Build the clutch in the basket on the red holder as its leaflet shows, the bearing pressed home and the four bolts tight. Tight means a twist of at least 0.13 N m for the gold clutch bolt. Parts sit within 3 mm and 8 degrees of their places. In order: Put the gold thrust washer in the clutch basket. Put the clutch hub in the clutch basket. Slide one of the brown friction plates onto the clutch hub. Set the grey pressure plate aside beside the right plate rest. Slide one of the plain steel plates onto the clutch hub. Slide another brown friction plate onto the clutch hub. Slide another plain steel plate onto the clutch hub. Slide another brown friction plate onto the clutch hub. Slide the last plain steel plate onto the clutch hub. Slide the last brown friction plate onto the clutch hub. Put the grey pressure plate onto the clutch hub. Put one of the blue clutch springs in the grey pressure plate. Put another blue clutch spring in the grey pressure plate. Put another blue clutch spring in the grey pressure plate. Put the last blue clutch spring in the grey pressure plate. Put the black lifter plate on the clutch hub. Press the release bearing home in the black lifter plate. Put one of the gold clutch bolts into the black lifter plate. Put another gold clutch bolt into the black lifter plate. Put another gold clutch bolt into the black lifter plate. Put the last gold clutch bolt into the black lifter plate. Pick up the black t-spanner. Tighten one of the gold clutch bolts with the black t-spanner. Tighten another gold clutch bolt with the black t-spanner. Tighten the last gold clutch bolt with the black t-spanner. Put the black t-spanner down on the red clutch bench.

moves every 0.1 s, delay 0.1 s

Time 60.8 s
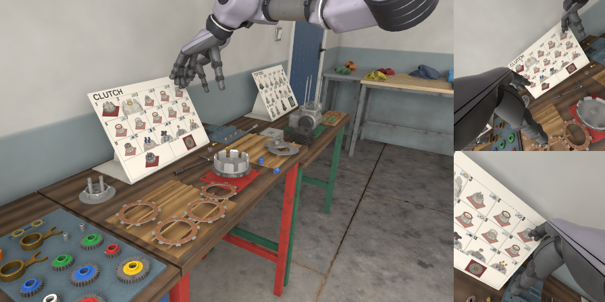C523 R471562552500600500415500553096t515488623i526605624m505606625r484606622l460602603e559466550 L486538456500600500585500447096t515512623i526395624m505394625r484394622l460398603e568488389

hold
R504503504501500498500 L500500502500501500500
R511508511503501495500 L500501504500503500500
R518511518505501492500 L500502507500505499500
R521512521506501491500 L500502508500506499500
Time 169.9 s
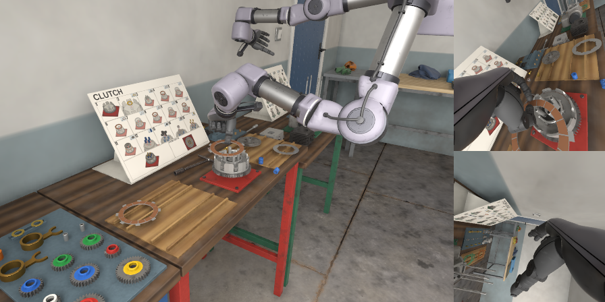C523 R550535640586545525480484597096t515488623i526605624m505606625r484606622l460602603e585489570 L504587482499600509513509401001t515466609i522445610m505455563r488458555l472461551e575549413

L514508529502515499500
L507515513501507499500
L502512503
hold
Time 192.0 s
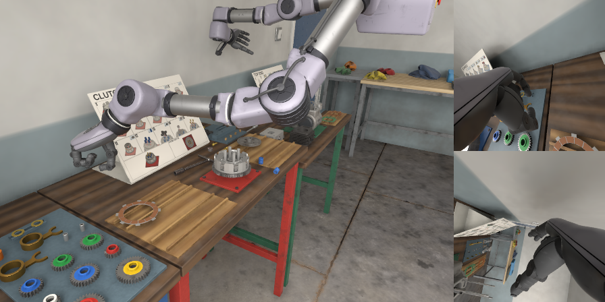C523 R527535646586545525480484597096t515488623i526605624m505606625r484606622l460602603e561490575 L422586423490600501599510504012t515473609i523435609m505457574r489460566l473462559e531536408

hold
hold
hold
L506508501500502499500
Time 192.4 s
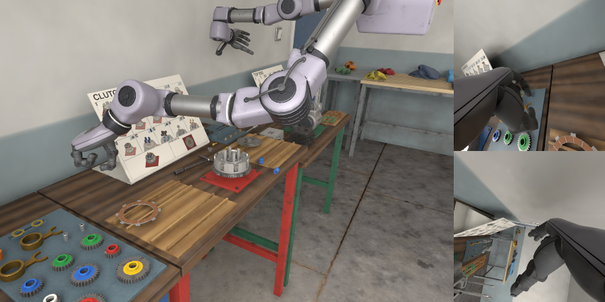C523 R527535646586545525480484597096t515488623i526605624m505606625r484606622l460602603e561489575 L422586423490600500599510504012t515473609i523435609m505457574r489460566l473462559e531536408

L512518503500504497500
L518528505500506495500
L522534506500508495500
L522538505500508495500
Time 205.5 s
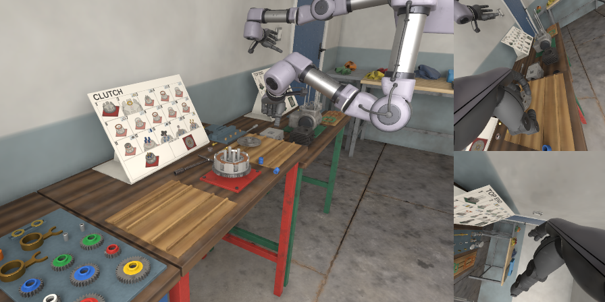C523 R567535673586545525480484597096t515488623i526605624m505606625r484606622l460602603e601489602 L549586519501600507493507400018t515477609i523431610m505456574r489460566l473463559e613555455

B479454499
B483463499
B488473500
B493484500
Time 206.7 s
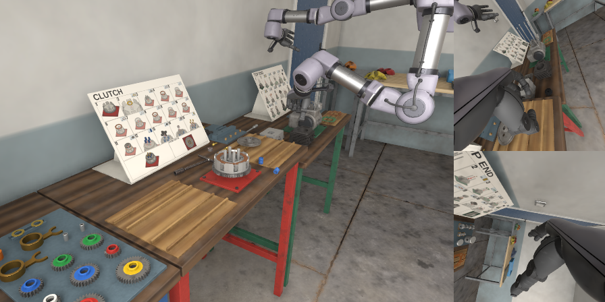C523 R590535688586545525480484597096t515488623i526605624m505606625r484606622l460602603e624489617 L571586535501600507493507400018t515477609i523431610m505456574r489460566l473463559e636555470

L478508508499498500500
L465511512498496500500
L457514515498495500500
L452516517498495501500
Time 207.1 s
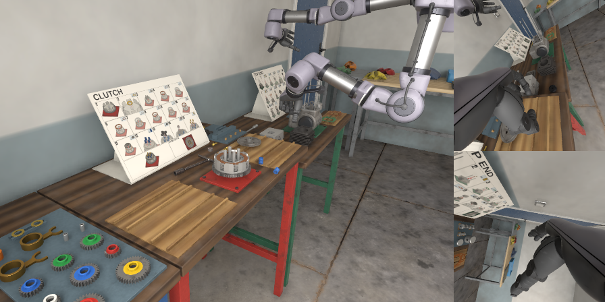C523 R590535688586545525480484597096t515488623i526605624m505606625r484606622l460602603e624489617 L563589537501600506496506400018t515477609i523431610m505456574r489460566l473463559e629555474

L450516518498495501500
L451516518498494501500
L451517518498494501500
L454520516498495501500
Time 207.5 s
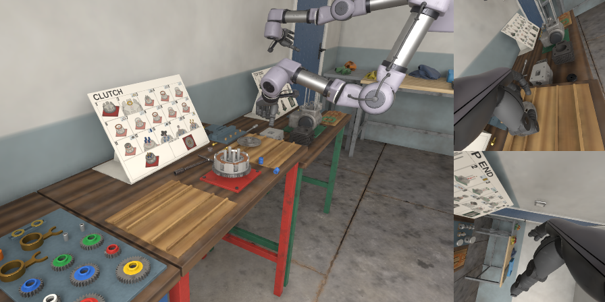C523 R590535688586545525480484597096t515488623i526605624m505606625r484606622l460602603e624489617 L542596545501600503504503400018t515477609i523431610m505456574r489460566l473463559e613552486

L461521514498496501500
L475522509
L489520504499498502500
L498513500
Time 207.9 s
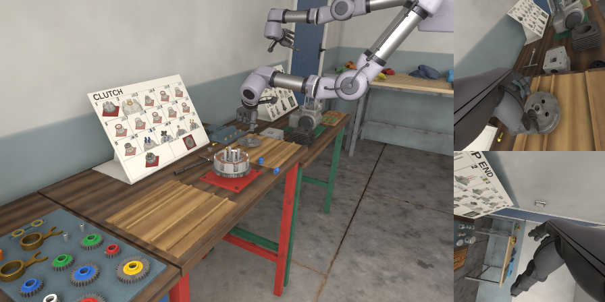C523 R590535688586545525480483597096t515488623i526605624m505606625r484606622l460602603e624489617 L525605551501600500510500400018t515477609i523431610m505456574r489460566l473463559e598545497

L501505500500500501500
hold
hold
L500508500
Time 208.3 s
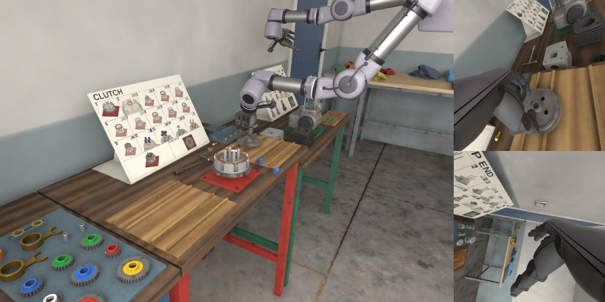C523 R590535688586545525480484597096t515488623i526605624m505606625r484606622l460602603e624489617 L525608551500600500510500401018t515477609i523431610m505456574r489460566l473463559e598545498

L500514500
L500515500
L500512500
L500508500
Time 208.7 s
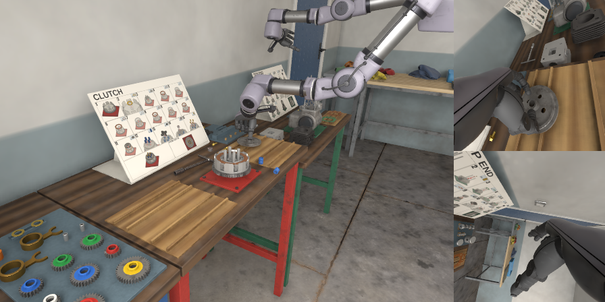C523 R590535688586545525480484597096t515488623i526605624m505606625r484606622l460602603e624489617 L525613551500600500510500401018t515477609i523431610m505456574r489460566l473463559e597544499

L500505501
hold
hold
hold
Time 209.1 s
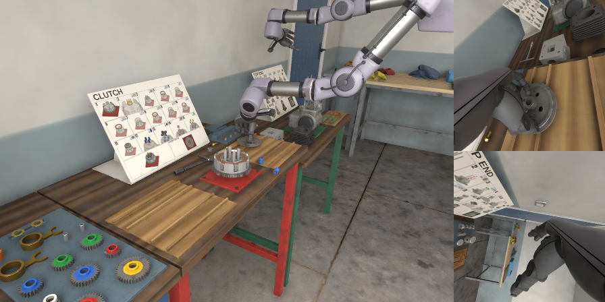C523 R590535688586545525480484597096t515488623i526605624m505606625r484606622l460602603e624489617 L525615551499600500510500401018t515477609i523431610m505456574r489460566l473463559e596543499

Lt500496500i499504500
Lt500494500i499506500
hold
Li499506499
Lt500504499i499506499
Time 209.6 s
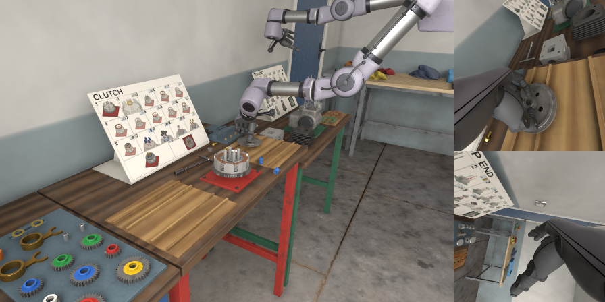C523 R590535688586545525480484597096t515488623i526605624m505606625r484606622l460602603e624489617 L525615551499600500510500401011t515472609i522436610m505456574r489460566l473463559e596543499

Lt501502499i500503499
Lt501495498i500505497m500500497r500500498l500500498
Lt501488496i499507495r500500497
Li499508495m500500497l500500497
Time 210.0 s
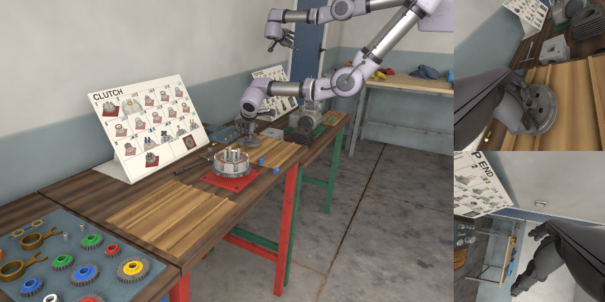C523 R590535688586545525480484597096t515488623i526605624m505606625r484606622l460602603e624489617 L525615551499600500510500401011t516474608i522440609m505456574r489460565l473463559e596543499

Lt501488496i499511495m500500497r500500497
Lt502488496m500500497r500500497l500500498
Lm500500497l500500498
Lm500500497r500500497l500500498
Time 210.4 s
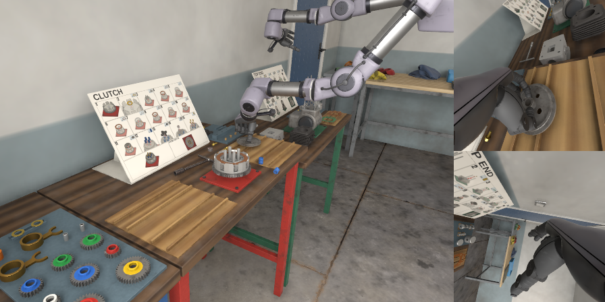C523 R590535688586545525480484597096t515488623i526605624m505606625r484606622l460602603e624489617 L525615551499600500510500401009t514471608i522440609m505456569r489460561l473463556e596543499

hold
L500500499m500500497r500499497l500499498
hold
Lm500500497r500499498l500499498
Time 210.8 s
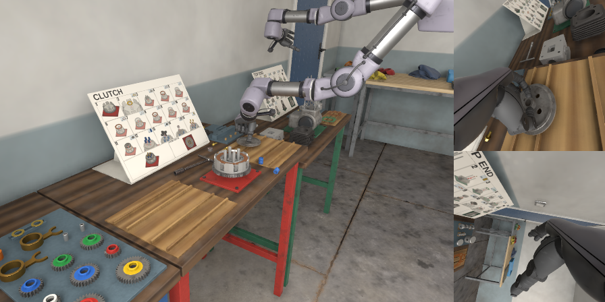C523 R590535688586545525480484597096t515488623i526605624m505606625r484606622l460602603e624489617 L525615551499600500510500401009t514471608i522440610m505456566r488460558l473462554e596543499

hold
hold
L500495499t504488495m500499499r500498499l500499499
L500489499
L499480500
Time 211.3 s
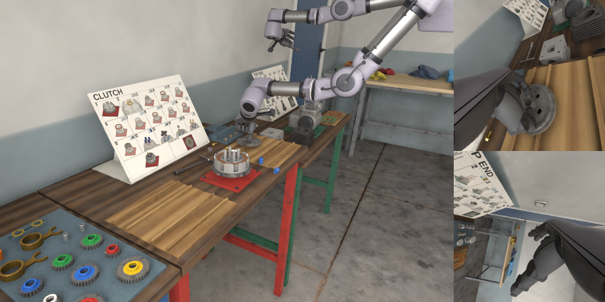C523 R590535688586545525480484597096t515488623i526605624m505606625r484606622l460602603e624489617 L525615551500600500510500401009t514471608i522440610m505456563r488458556l473461551e597544499

L499472500
L498465496500498499500
L497465489500494499500
L492473473500485500500
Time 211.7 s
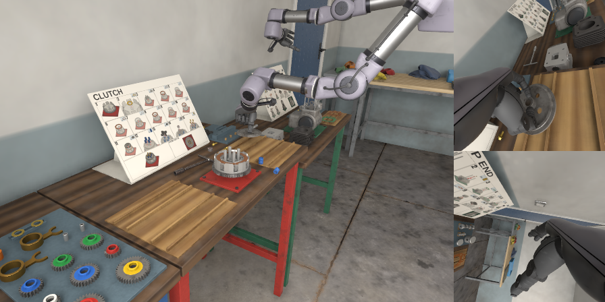C523 R590535688586545525481484597096t515488623i526605624m505606625r484606622l460602603e624489617 L525603550500600500512500401009t515471608i522440610m505455563r488457555l472460551e599545496

L489485456500477500500
L487492447500474499500
L486492448500473499500
L485491450500473500500
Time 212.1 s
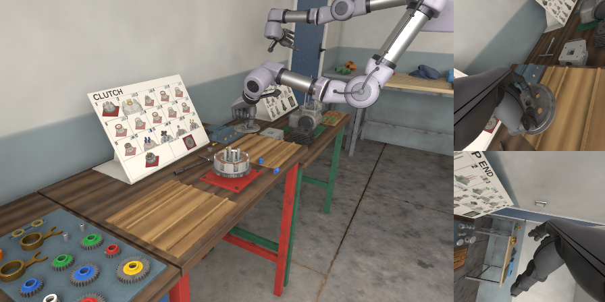C523 R590535688586545525481484597096t515488623i526605624m505606625r484606622l460602603e624489617 L520595533500600500541500409009t515471608i522440610m505455563r488457555l472460551e603548481

L486491449500473500500
L486491446500472500500
L486491448500473501500
L486491448500473501500
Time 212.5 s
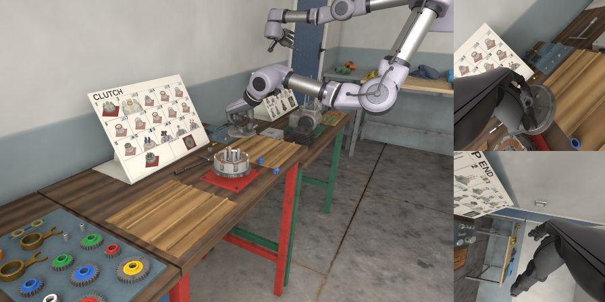C523 R590535688586545525481484597096t515488623i526605624m505606625r484606622l460602603e624489617 L514591511501600500574500432009t515471608i522440610m505455563r488457555l472460551e605547463

L487492450500473500500
L487494451500474500500
L488498456500476500500
L492508469500484500500
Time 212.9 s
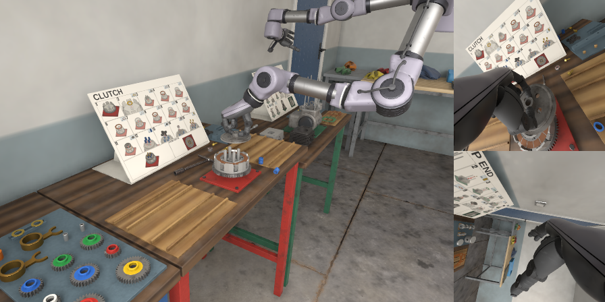C523 R590535688586545525481484597096t515488623i526605624m505606625r484606622l460602603e624489617 L508588489500600501594500466009t515471608i522440610m505455563r488457555l472460551e606541448

L497516487500493501500
L500513497
L500505500499499500500
hold
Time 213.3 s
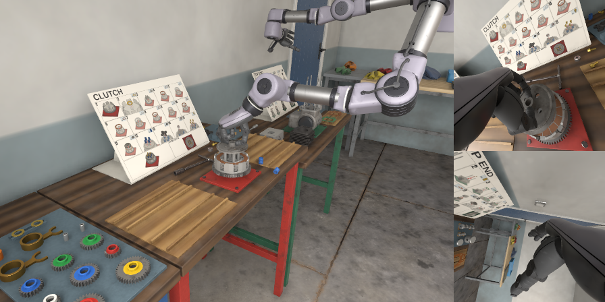C523 R590535688586545525480484597096t515488623i526605624m505606625r484606622l460602603e624489617 L506592480499600501598501481009t515471608i522440610m505455563r488457555l472460551e607541446

hold
hold
L500500500499502502500
L500500500499504504500
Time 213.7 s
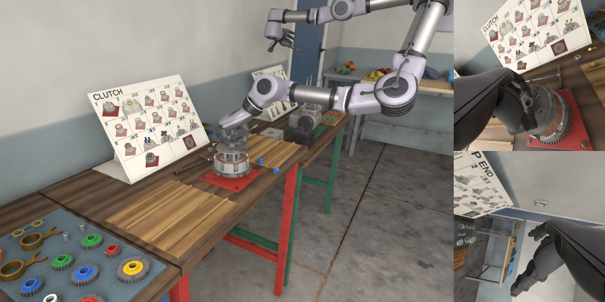C523 R590535688586545525480484597096t515488623i526605624m505606625r484606622l460602603e624489617 L506592480500600500598500482009t515471608i522440610m505455563r488457555l472460551e607541446

L501503500499503503500
L500504500
L500505500
L500505500
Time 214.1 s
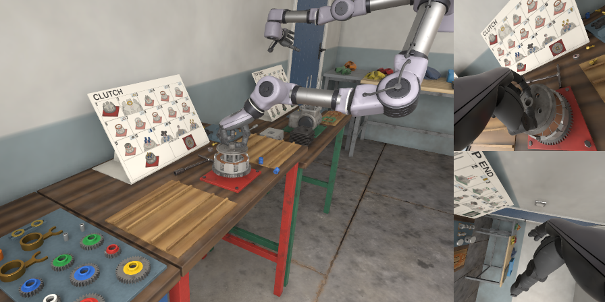C523 R590535688586545525480484597096t515488623i526605624m505606625r484606622l460602603e624489617 L506593480496600499597504478009t515471608i522440610m505455563r488457555l472460551e608541446

L500506499
L500505500
L500505500
L500505500
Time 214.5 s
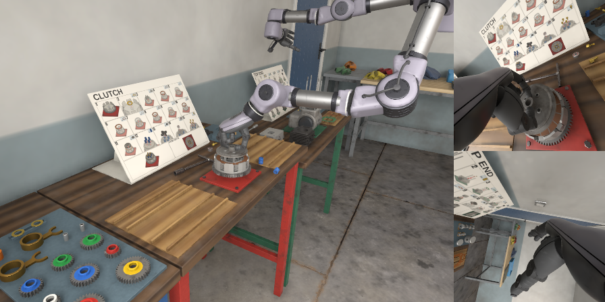C523 R590535688586545525480484597096t515488623i526605624m505606625r484606622l460602603e624489617 L506596480496600499597504478009t515471608i522440610m505455563r488457555l472460551e608542447

L500505500
L500505500
L500505500
L500505500
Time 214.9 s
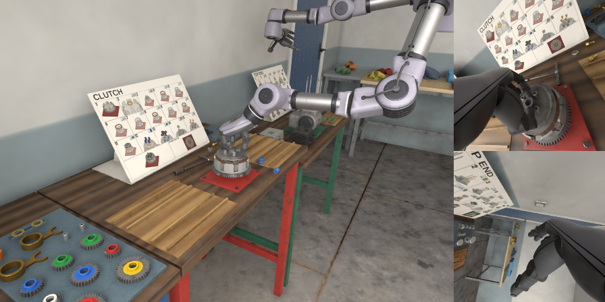C523 R590535688586545525480484597096t515488623i526605624m505606625r484606622l460602603e624489617 L506598480496600499597504478009t515471608i522440610m505455563r488457555l472460551e609543448

hold
hold
L499500500
hold
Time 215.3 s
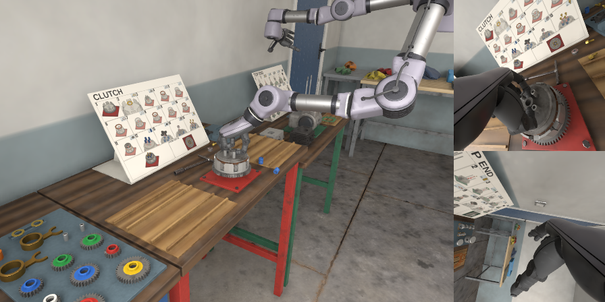C523 R590535688586545525480484597096t515488623i526605624m505606625r484606622l460602603e624489617 L506599480496600499597504478009t515471608i522440610m505455563r488457555l472460551e609543449

Lt502491497i499509495
Lt501497499i500503498
Lt500501500i500499500
hold
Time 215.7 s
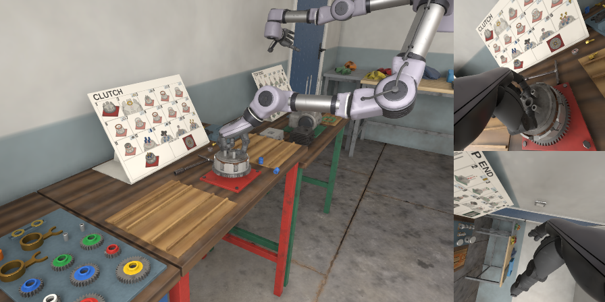C523 R590535688586545525480484597096t515488623i526605624m505606625r484606622l460602603e624489617 L506600480496600499597504478010t515471608i522439610m505455563r488457555l472460551e609543449

Lt500501500i500499500
Lt500501500i500499500m500500501
Lt501504500i501494500m500501505r500502505l500501504
Lt501502500m500502507r500501505
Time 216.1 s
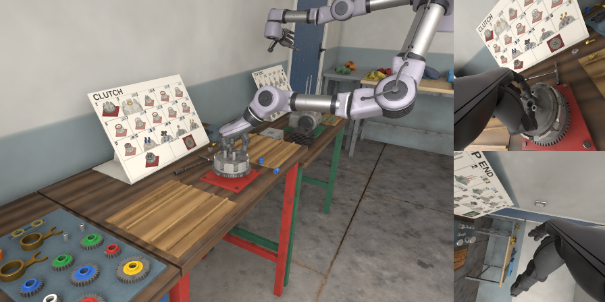C523 R590535688586545525480484597096t515488623i526605624m505606625r484606622l460602603e624489617 L506599480496600499597504478012t514473608i522438610m505455563r488457556l472460551e609543449

Lm500502508r500501505l500501505
Lt500499500i500499500m500500506r500501505l500501504
Ll500501503
Lr500501503
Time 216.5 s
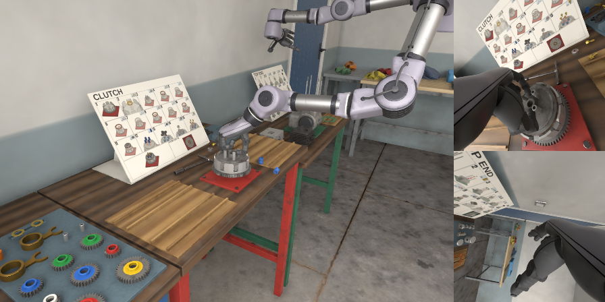C523 R590535688586545525480484597096t515488623i526605624m505606625r484606622l460602603e624489617 L506599480496600499597504478015t515475608i523433610m505457572r489459563l473462557e609543449

Ll500500501
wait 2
L500489500
L500478500
L502471501
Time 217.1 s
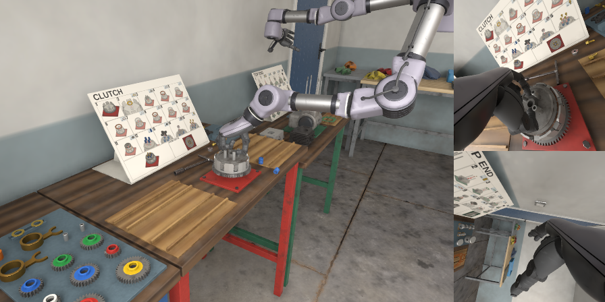C523 R590535688586545525480484597096t515488623i526605624m505606625r484606622l460602603e624489617 L506598481496600499597504478015t515474608i523433610m505456573r489460565l473462558e608543448

L507473506500499499500
L520492518500497499500m500500501r500500501l500500501
L533514530501495498500
L542526536501494497500
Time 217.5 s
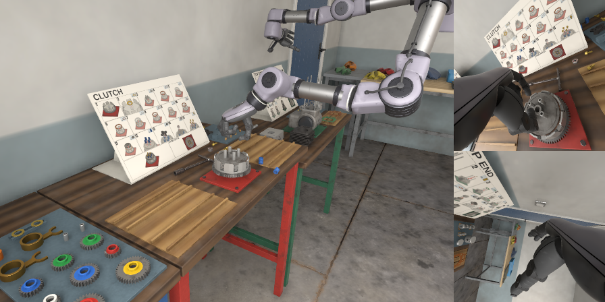C523 R589535688586545525481484597096t515488623i526605624m505606625r484606622l460602603e624489617 L509588483496600499598504480015t515474608i523433610m505456573r489460565l473462559e610542445

L541527535501494498500
L538528533500494498500
L533529530500495498500
L522528520500496499500
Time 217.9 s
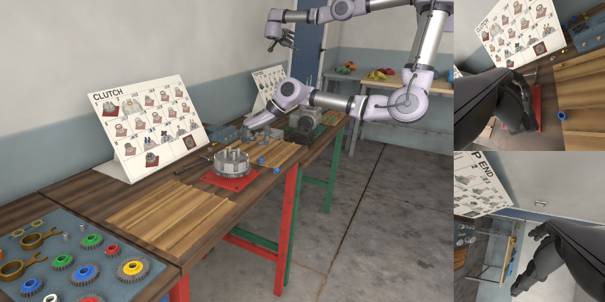C523 R590535688586545525480484597096t515488623i526605624m505606625r484606622l460602603e624489617 L527600498499600500599501489015t515474608i523433610m505456574r489460566l473462559e626552461

L510524508
L503514501
L500505500
hold
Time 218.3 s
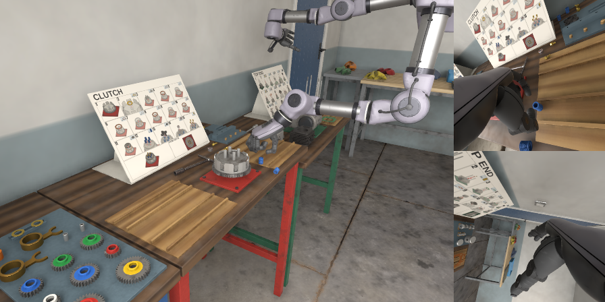C523 R590535688586545525480484597096t515488623i526605624m505606625r484606622l460602603e624489617 L533609504500600500600500493015t515474608i523433610m505456574r489460566l473462559e632554470

hold
L500507500
L500514500501500500500
L500515500
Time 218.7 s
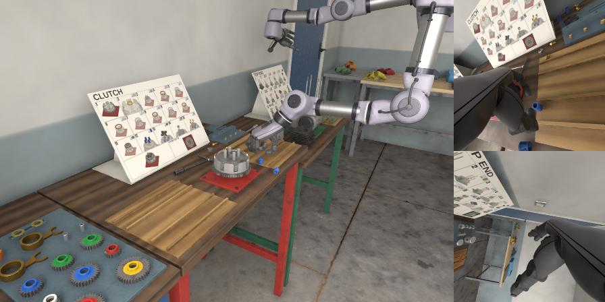C523 R590535688586545525480484597096t515488623i526605624m505606625r484606622l460602603e624489617 L533611504500600500600500492015t515474608i523433610m505456574r489460566l473462559e632554470

L500511499
L500508500
L500505500
hold
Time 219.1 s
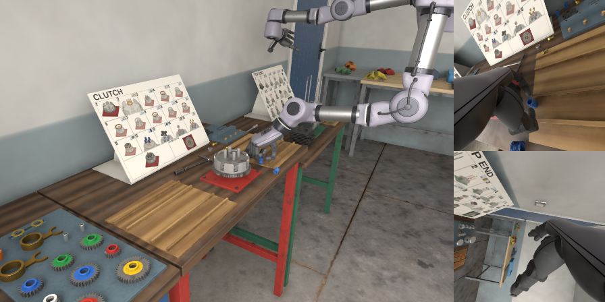C523 R590535688586545525480484597096t515488623i526605624m505606625r484606622l460602603e624489617 L533616504500600501600500492015t515474608i523433610m505456574r489460566l473462559e632555471

hold
L500500500t501499500i500502499
Lt500496500i499505499
hold
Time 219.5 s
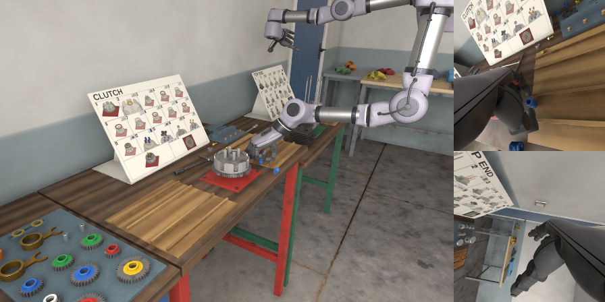C523 R590535688586545525480484597096t515488623i526605624m505606625r484606622l460602603e624489617 L533616504500600501600500492014t515474608i523434609m505456574r489460566l473462559e632555471

Lt500496500i500505500
Li499504500
Li499504500
Lt500498500i500505500
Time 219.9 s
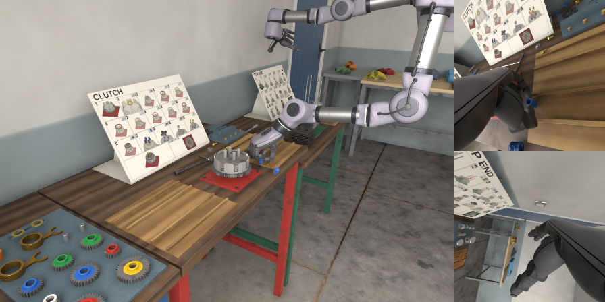C523 R590535688586545525480484597096t515488623i526605624m505606625r484606622l460602603e624489617 L533616504500600501600500493007t515469608i522440609m505456574r489460566l473462559e632555471

Lt500501500i500501500
Lt501497498i500503498m500500499r500500499l500500499
Lt501493497i500505497m500500497r500500497l500500497
Li499506496
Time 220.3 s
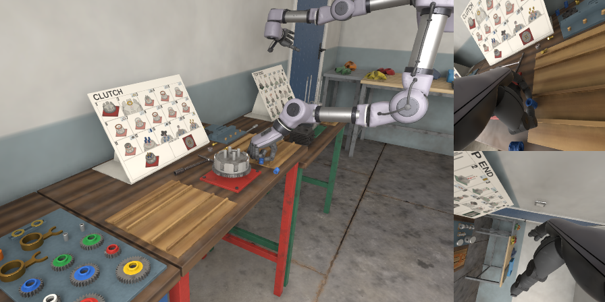C523 R590535688586545525480484597096t515488623i526605624m505606625r484606622l460602603e624489617 L533616504500600501600500493006t515469608i522442609m505456573r489460565l473462559e632555471

Lt501492497i499508496m500500497r500500497
Li499507497m500500497r500500497l500500498
Lm500500497l500500498
Lm500500497r500500497l500500498
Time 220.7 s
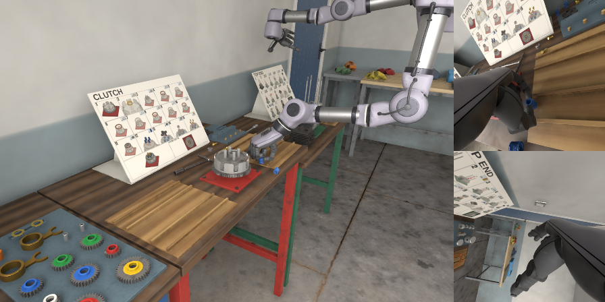C523 R590535688586545525480484597096t515488623i526605624m505606625r484606622l460602603e624489617 L533616504500600501600500493004t515468607i522443609m505456569r489459561l473462556e632555471

L500499500m500500497l500499498
L500495500m500500497r500499497l500499498
L500489500
L499480500m500500497r500499498l500499498
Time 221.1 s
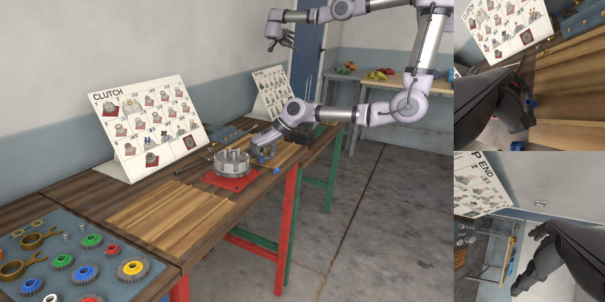C523 R590535688586545525480484597096t515488623i526605624m505606625r484606622l460602603e624489617 L533615504500600501600500493003t515467607i522443609m505456565r488459558l473461553e632555470

L499472499
L496465496500499500500
L492463490500497500500i499507496m500499499r500499499l500499499
L480468477499493501500
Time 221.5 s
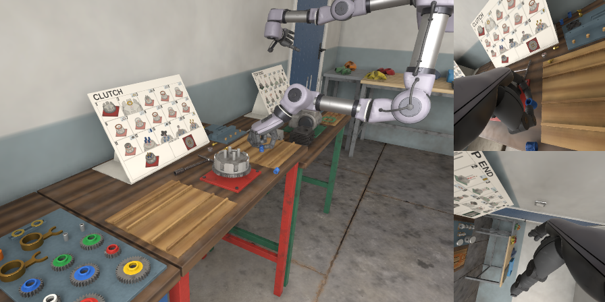C523 R590535688586545525481484597096t515488623i526605624m505606625r484606622l460602603e624489617 L532602503500600501600500494003t515467607i522443609m505456563r488458556l472460551e631554467

L470476465499490502500
L465479460500488502500
L465480459499488502500
L467483462499489502500
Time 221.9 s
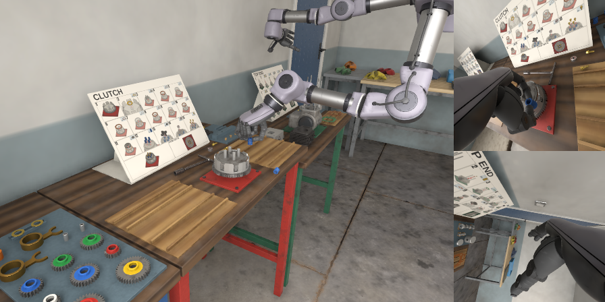C523 R590535688586545525480484597096t515488623i526605624m505606625r484606622l460602603e624489617 L519591488497600500600503509004t515467607i522443609m505455562r488457556l472460551e621550456

L470488465499489502500
L479501476499492501500
L490513488
L498513497
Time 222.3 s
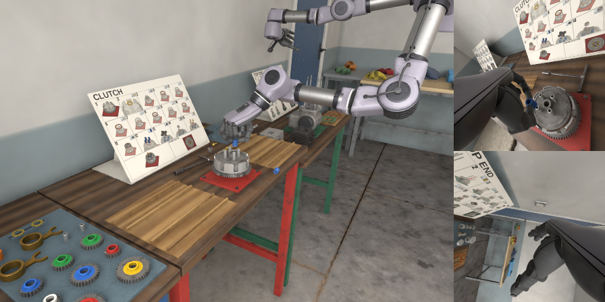C523 R590535688586545525480484597096t515488623i526605624m505606625r484606622l460602603e624489617 L508589475496600499597504522004t515467607i522443609m505455562r488457556l472460551e610544449

hold
hold
hold
hold
L500501500501500501500
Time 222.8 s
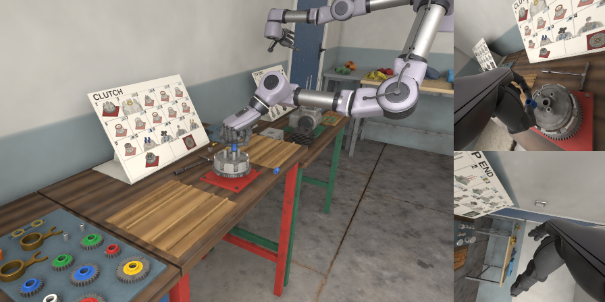C523 R590535688586545525480484597096t515488623i526605624m505606625r484606622l460602603e624489617 L508591475496600498597505522004t515467607i522443609m505455562r488457556l472460551e610544450

L499501499503500501500
L500503499
L500504499
L500505501
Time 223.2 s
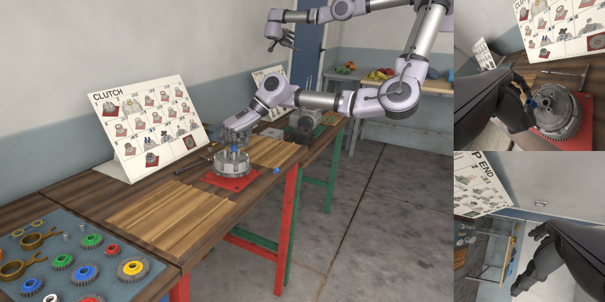C523 R590535688586545525480484597096t515488623i526605624m505606625r484606622l460602603e624489617 L508592474495600501597505522004t515467607i522443609m505455562r488457556l472460551e611544449

L500505500
L500505500
L500505500
L500505500
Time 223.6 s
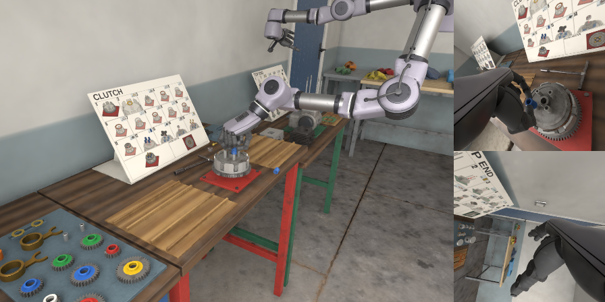C523 R590535688586545525480484597096t515488623i526605624m505606625r484606622l460602603e624489617 L508595474495600501597505522004t515467607i522443609m505455562r488457556l472460551e611544450

L500505500
L500505500
L500505500
L500505500
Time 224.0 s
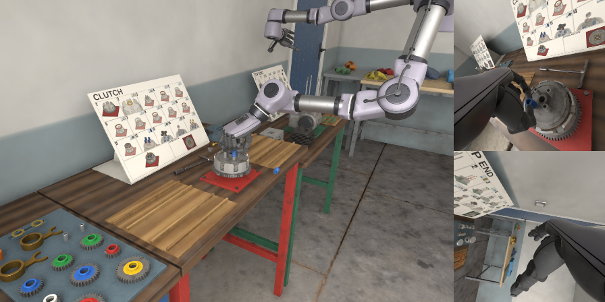C523 R590535688586545525480484597096t515488623i526605624m505606625r484606622l460602603e624489617 L508597474495600501597505522004t515467607i522443609m505455562r488457556l472460551e611545451

L500505500
L500505500
L500505500t503493498i499508496
hold
